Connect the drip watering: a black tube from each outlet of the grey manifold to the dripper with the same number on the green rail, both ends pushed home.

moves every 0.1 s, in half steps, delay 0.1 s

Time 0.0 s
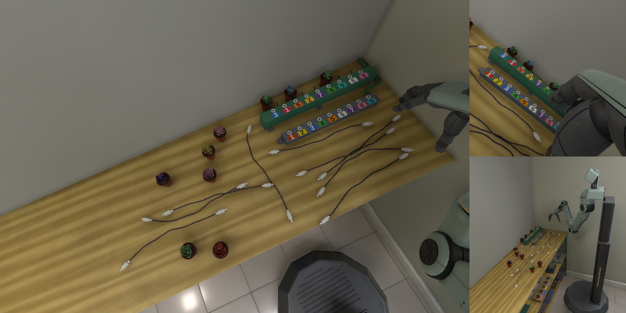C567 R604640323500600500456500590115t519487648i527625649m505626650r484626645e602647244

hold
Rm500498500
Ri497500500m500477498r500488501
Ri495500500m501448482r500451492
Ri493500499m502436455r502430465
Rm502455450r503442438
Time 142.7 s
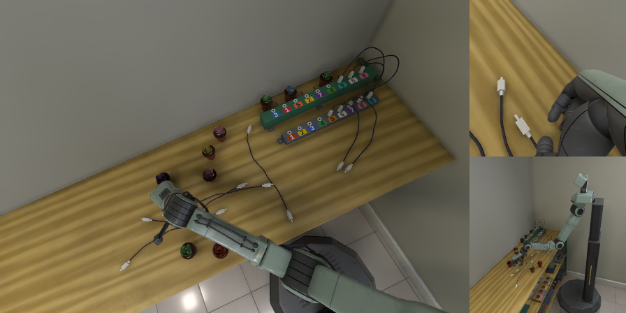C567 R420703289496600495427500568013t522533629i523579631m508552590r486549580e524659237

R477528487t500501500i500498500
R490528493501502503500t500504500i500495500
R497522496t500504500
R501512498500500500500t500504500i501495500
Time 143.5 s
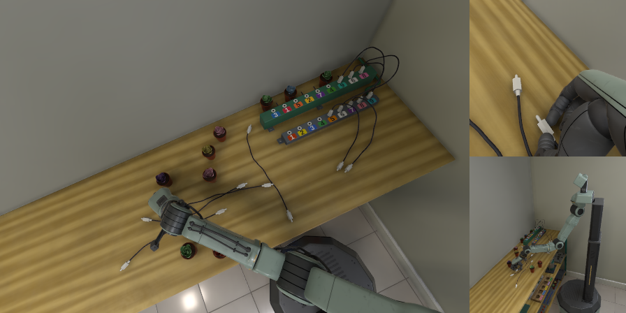C567 R415711286496600495427500569004t522538629i524571631m508552590r486549580e522658236

Rt500502498i500498498m500500499r500500499
Rm500500497r500500498
Rt500504499i500496499r500500497
Rm500500497
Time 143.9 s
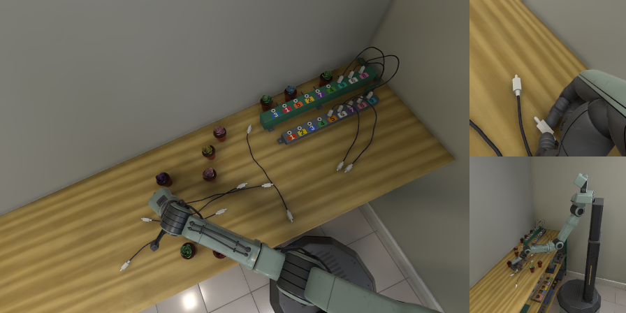C567 R415711286495600495427500569002t522539628i524569630m508552588r486549579e522658236

Rt501504499i501496499m500500498r500500498
Rt501505498i501495498m500500498r500500498
Rt501506498i501495498m500500498
Rt501507498i501494498r500501498
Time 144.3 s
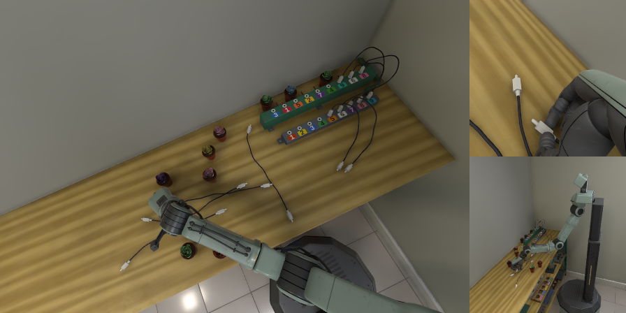C567 R415711286495600495427500569001t522540628i525567630m508552585r486549576e522658236

R500496500t501508497
R500492500t501509497i501493497
R500486500t501509496i501492496m500500499
R502478501503502499500t502510496i502491495
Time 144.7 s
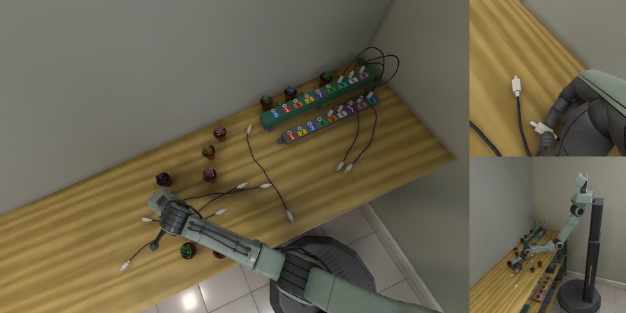C567 R415710286495600495427500569000t522541628i525567631m508552584r486550574e522658236

R502470501506504496500i502490495
R503464499511504496500
R504458500513506495500t502511495i501489494r500500499
R506454501515508492500
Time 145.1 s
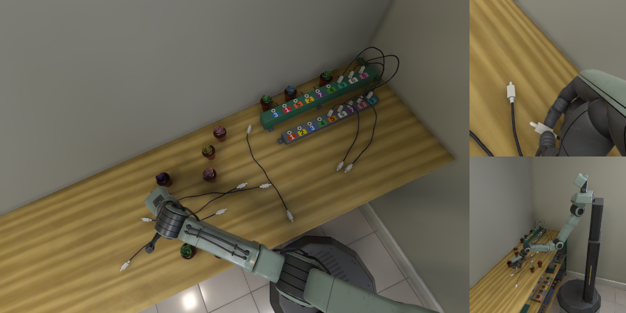C567 R416704286497600500429498570000t522541629i525566631m508552583r486550574e521658235

R504444500518508491500t502512494i502488493m500501499
R504440500521510488500
R506436501526512488500t503513493i503487492m500500499r500500499
R506434501528514487500
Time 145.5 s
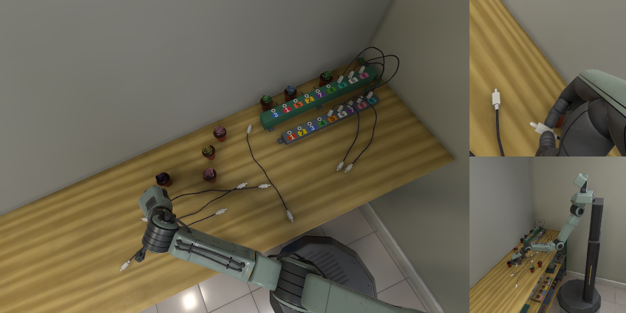C567 R418692287504599513433493574000t522541629i525566631m508553582r486550573e518657232

R506436501529516485500t503514493i503486492m500500499
R506436501532516484500
R506438501532514484500t502516492i501485491m500500499r500500499
R506440501532514484500
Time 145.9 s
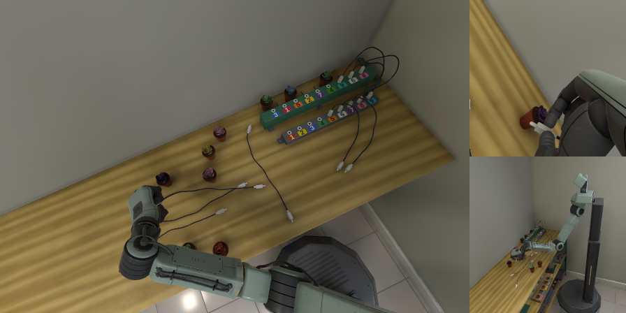C567 R420678288516593533441482579000t522541629i525566631m508553581r486550572e512654228

R506440501532516484500
R507440499532516484500t503517491i503484489m500500499r500501499
R506442501532516484500
R506442501532514484500t503518490i503483488
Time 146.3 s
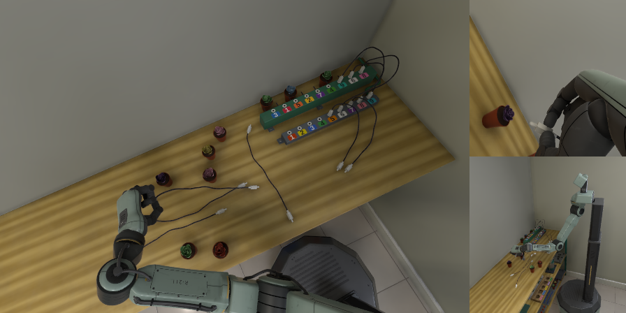C567 R422664289531580551447470579000t522542629i525566631m508553580r486550571e505649224

R506444501532514484500
R508442502532516484500t503519490i504482488m500501499r500500499
R508442502531516486500
R505444503531514486500t504520489i504481487m500500498
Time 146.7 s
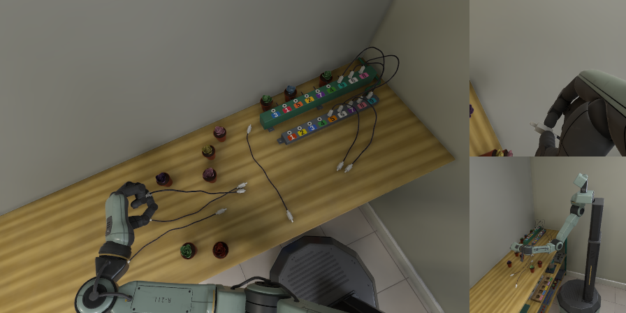C567 R424650290546562564452456576000t522542629i525566631m508553580r486551570e499644221

R505444503532514484500
R507442503532516484500t504521488i505480486m500500499
R507440503531516486500
R507442503529516485500t504522487i505479485r500501499
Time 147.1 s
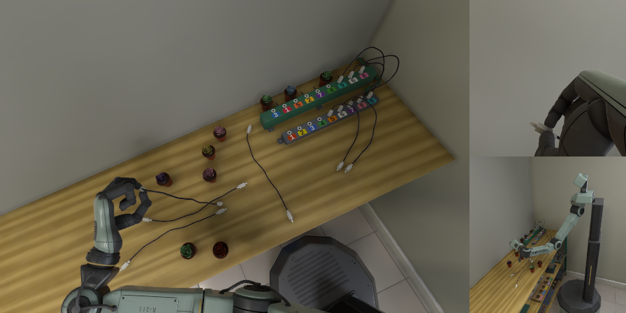C567 R426636290559540570455444569000t523542629i525566631m508553578r486551570e494638220

R514442504529514485500
R516442508529514485500t503523486i505479484m500500499
R524450511525514485500
R533454515521512488500t503524485i505478483r500500499
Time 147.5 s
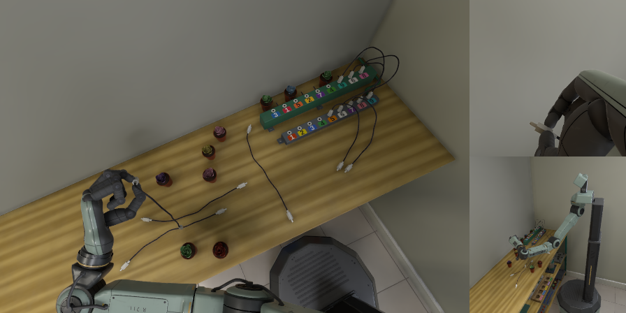C567 R429622291570517570455434561000t523542629i525566631m508553577r486552569e490633222

R542460518519510489500
R551466522514508489500
R561472526511508490500
R570478531509508491500
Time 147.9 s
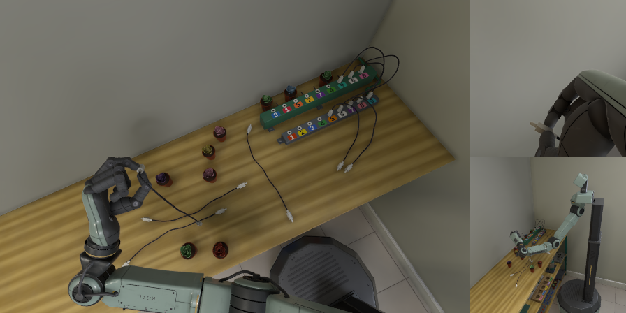C567 R438613295576502565454430555000t522542629i525566631m508553577r486552568e495639225

R577486534504506491500
R586492538499504493500
R594496540496504494500
R598500542496504494500
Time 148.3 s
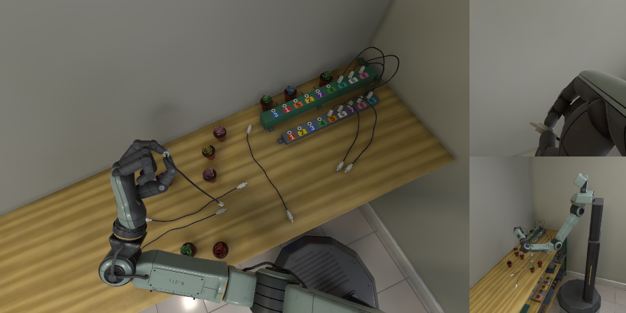C567 R455609302578495562452431555000t522542629i525566631m508553577r486552568e507650228

R598502542496502494500
R598502542494502493500
R598502542494502495500
R598502542494502495500
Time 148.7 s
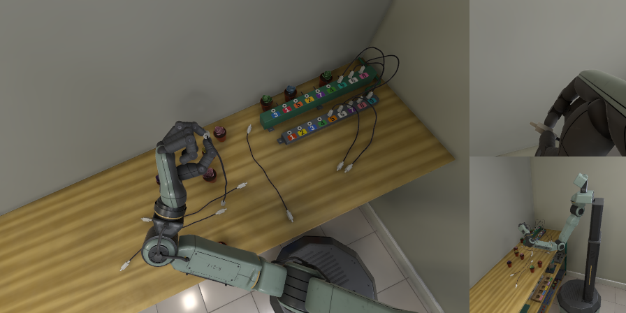C567 R477609311579494560450436559000t522542629i525566631m508553577r486552568e523660230

R598502542494504495500
R598502542495504496500
R598502542496502494500
R598502542494502493500
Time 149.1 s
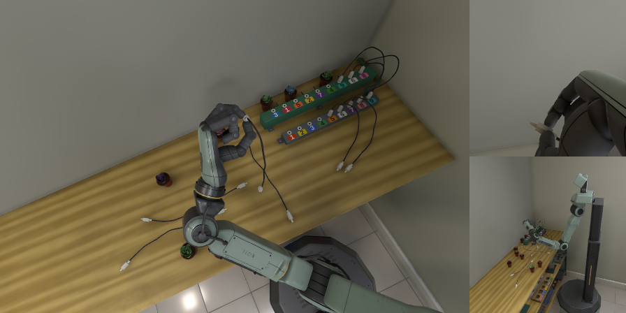C567 R498609321581494559450441563000t522542629i525566631m508553577r486552568e537666231

R596506541492502494500
R590510538491502496500
R579520533491502496500
R570530531489502495500
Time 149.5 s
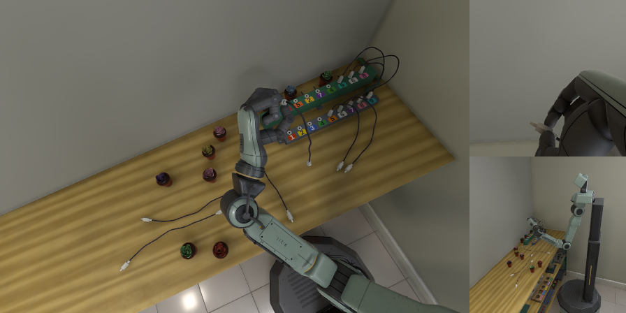C567 R520610330581494558448447567000t522542629i525566631m508553577r486552568e549670230

R561540526485502495500t504524486i505477483m500501499
R551550522484500497500
R541562517481500498500
R533570515479502497500
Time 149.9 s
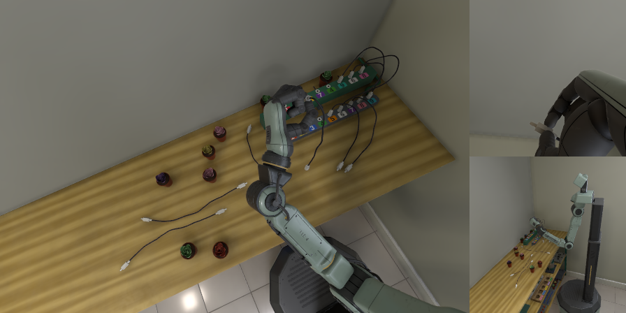C567 R534619336582497558447456572000t522542629i525566631m508554576r486552568e558672227

R525576516477500498500
R518580517475500497500
R518580524476500500500
R518576533478500501500
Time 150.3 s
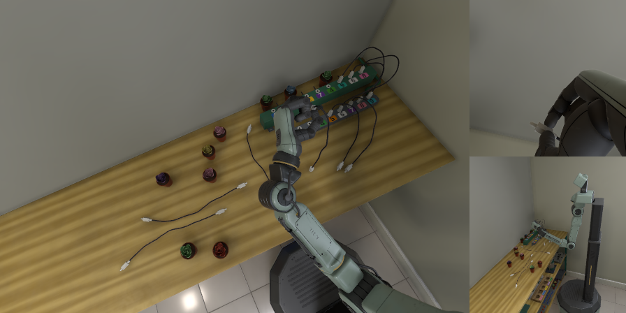C567 R540636339582505557447470579000t522542629i525566631m508554576r486552568e562673223

R522572542478500501500
R528566549479498503500
R533556557480498504500
R537548566483498503500
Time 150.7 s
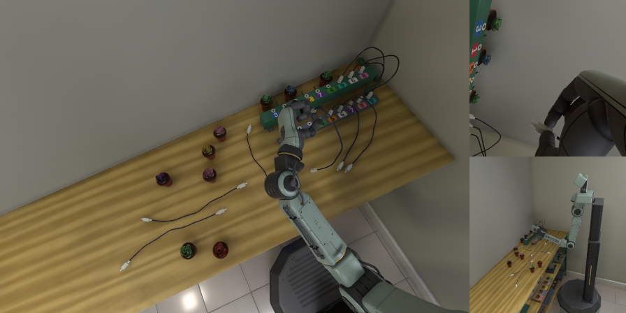C567 R545653348582514556447484583000t522542629i525566631m508554576r486552568e563673225

R542542575483500503500
R547536582485500504500
R549532587487498505500
R551532588488498506500
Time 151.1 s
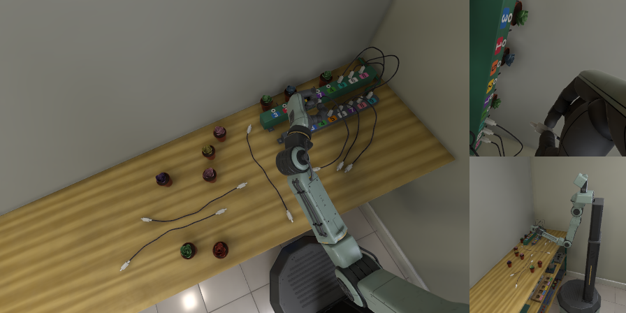C567 R554663364582523553447493585000t522542629i525566631m508554576r486552568e561671235

R549536587489498504500
R547540584491498505500
R544540576492498503500
R539538567494498504500
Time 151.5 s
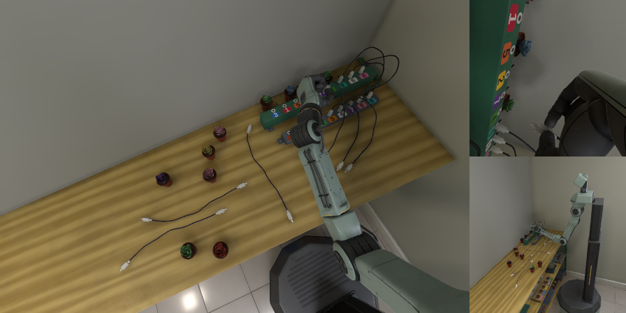C567 R565671383581529551447499585000t522542629i525566631m508554576r486552568e561667249

R534534560495498502500
R529530551
R522528542497498501500
R516526532
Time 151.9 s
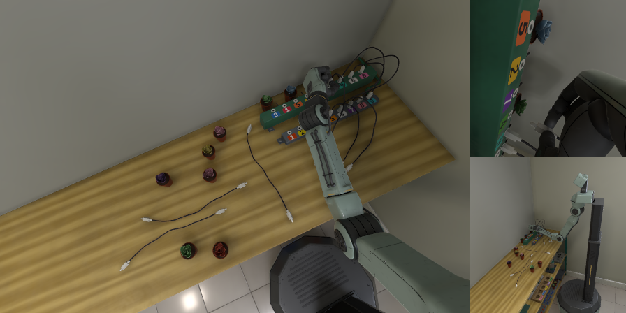C567 R573680397581532550447502585000t522542629i525566631m508554576r486552568e562662259

R511520523499498502500
R508516515
R505510509
hold
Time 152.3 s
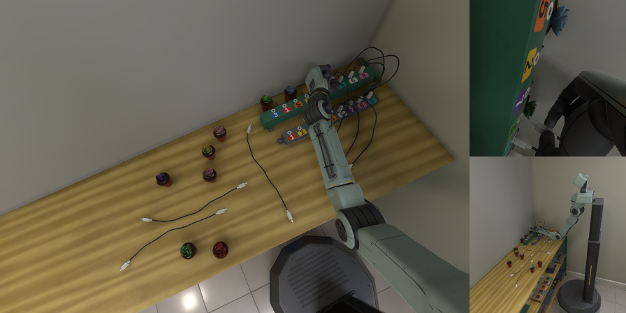C567 R576685402580533550446502584000t522542629i525566631m508554576r486552568e563660264

hold
hold
hold
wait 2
R500508500
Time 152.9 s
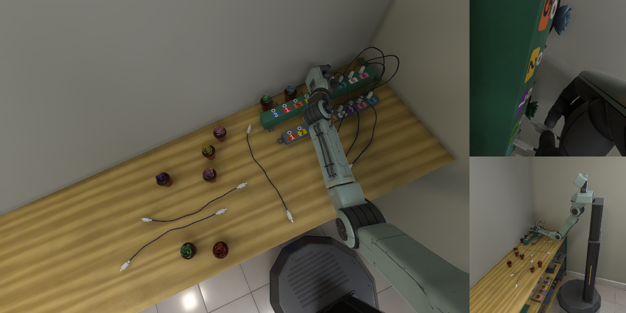C567 R576685403580533550446502584000t522542629i525566631m508554576r486552568e563660265

R500516500
R500518500
R500516500
R500512500
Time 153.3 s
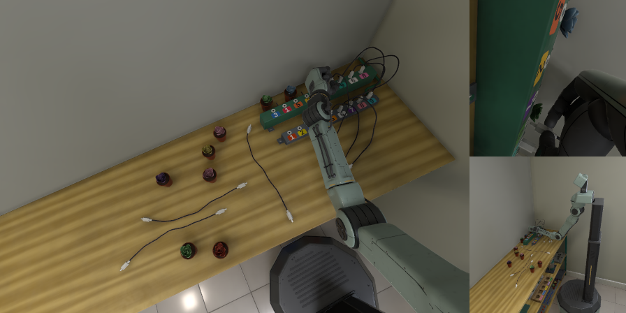C567 R576688403580533550446502584000t522542629i525566631m508554576r486552568e563660265

R500510500
hold
hold
R500508500
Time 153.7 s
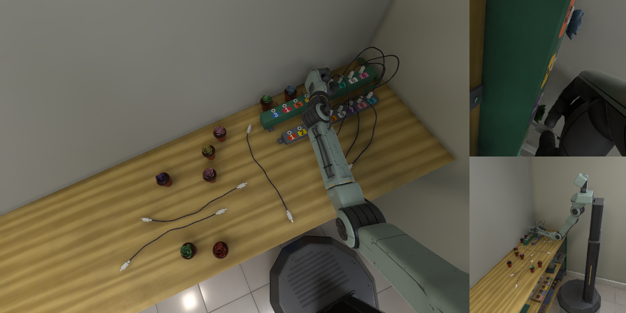C567 R576689403580533550446502584000t522542629i525566631m508554576r486552568e563660265

hold
hold
R500514496
R499520493
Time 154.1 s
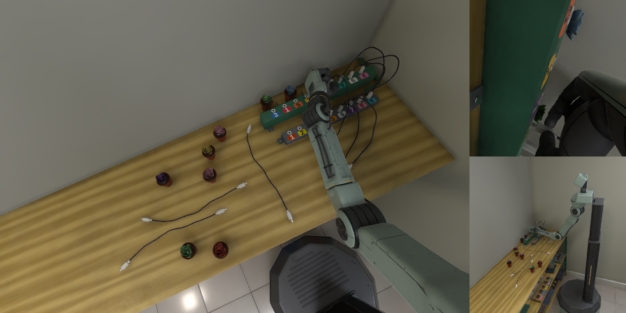C567 R576689403580533550446502584000t522542629i525566631m508554576r486552568e563660265

R497524492
R500528491t506524486i506477481
R502532492
R502536492t505524485i506477482
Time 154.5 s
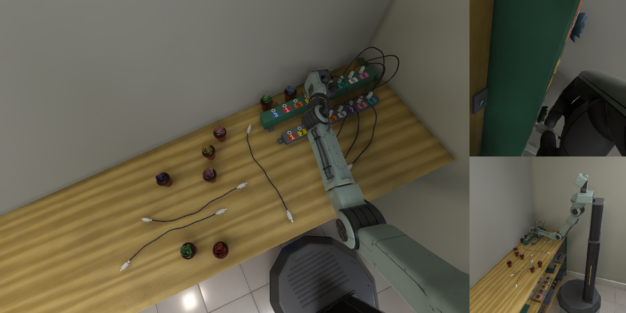C567 R576690402580533551446501584000t521542629i524567632m508554576r486552568e563660264

R502534492
R502540490
hold
hold
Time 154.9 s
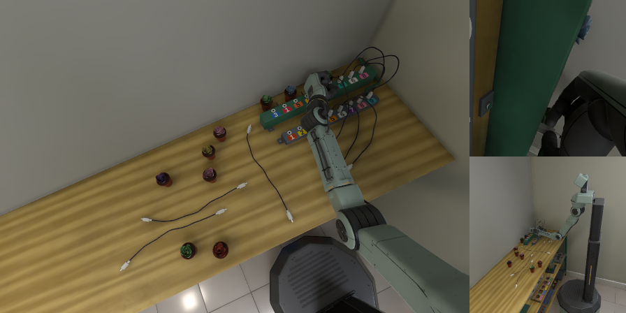C567 R576692402580532551446500584000t519543628i524568632m508554576r486552568e563660264

hold
R503522495
R501510498
R500502500
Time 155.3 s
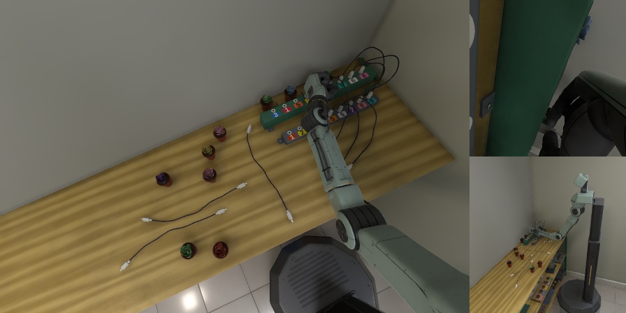C567 R576692402580533551446500584000t519543628i524568632m508554576r486552568e563660264

R498494499
R498494499
R498494499
hold
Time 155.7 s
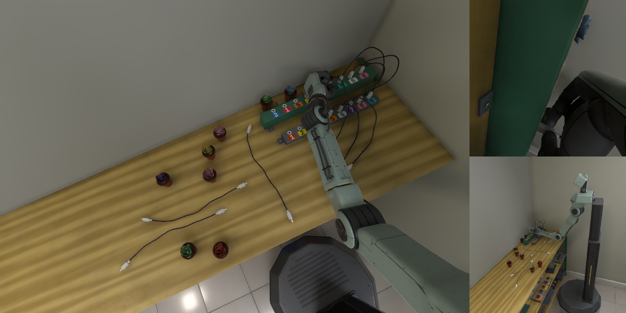C567 R576692402580533550446502584000t520543628i524567632m508554576r486552568e563660264

hold
R498498499t503512493i503487492
R500500500t499500500i500499500
Rt500499500i499500500
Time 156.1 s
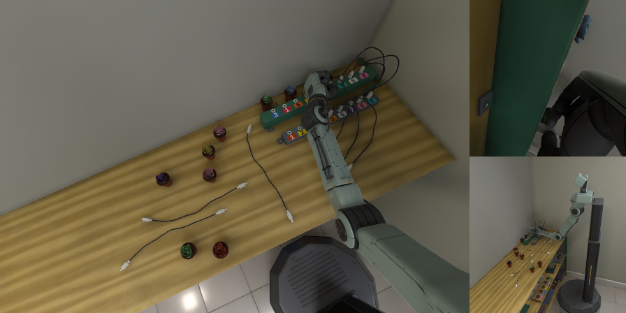C567 R576692402580533550446502584000t520543628i525567632m508554576r486552568e562660264

Ri499501500
R500500500t500499500i500501500
R500496500t500499500i500502500
R492490494t500495500i499506499m500500501r500500501
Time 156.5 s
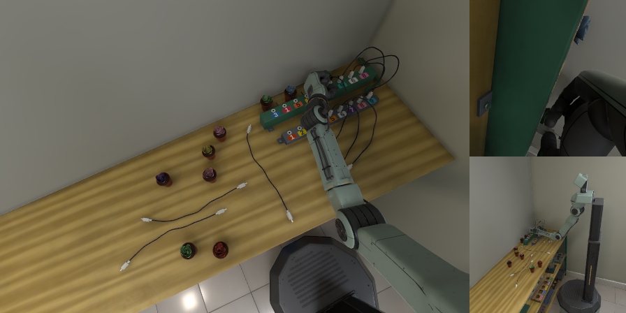C567 R575692402580533550446502584001t520542628i524569632m508554576r486552568e562660264

R482482487t501491500i499509498m500499506r500498505
R474476479497500505500t502491501i499509499m500499507r500499506
R474470475493500510500t502496500m500500507r500499506
R479464470486498516500m499500507r500499506
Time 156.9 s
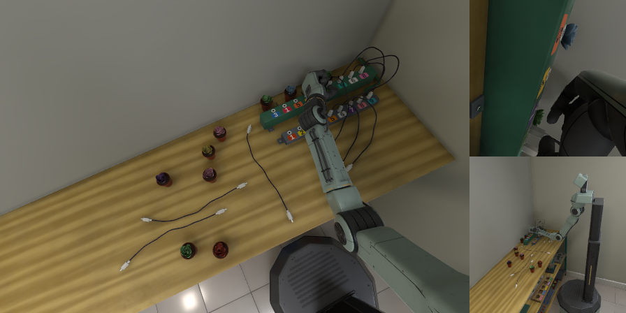C567 R572688399579535550446502584013t521534629i523577631m508553581r486550572e562661262

R483462465482496520500m499499506r500498505
R484462464477494525500m500499504r500499504
R486466460476494526500
R491474458476494526500m500500501
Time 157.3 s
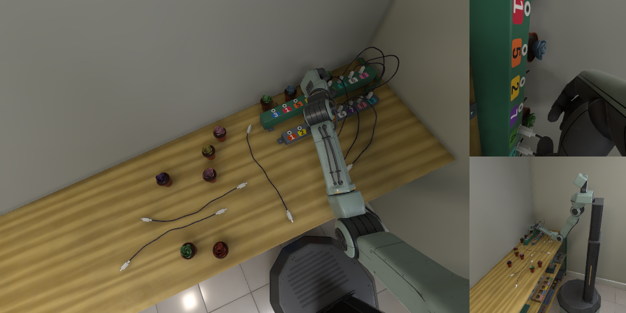C567 R567681392571552547443504582014t522533628i523580631m508552588r486548579e562663259

R496484456474494527500
R503492457474496527500
R507500457476496528500
R510508456476496528500
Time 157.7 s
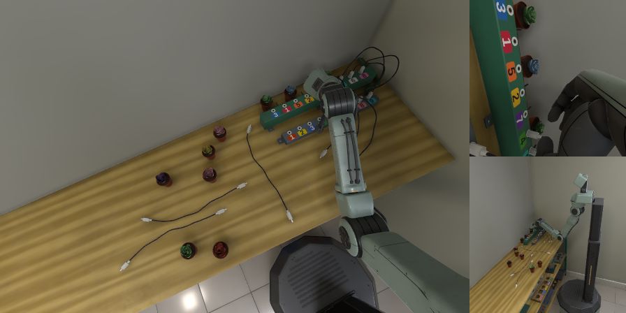C567 R565678382556573539437507578014t522533628i523580631m508552589r486549580e565663259

R512510455474496527500
R512512455474494527500
R514514456474494527500
R514514456474496527500
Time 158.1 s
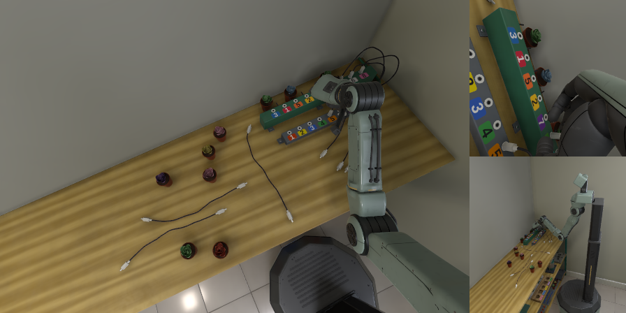C567 R566680371538589527432507573014t522533628i523580631m508552589r486549580e570663260

R512512457474496527500
R512514457476496528500
R512516455476496528500
R511522452474496527500
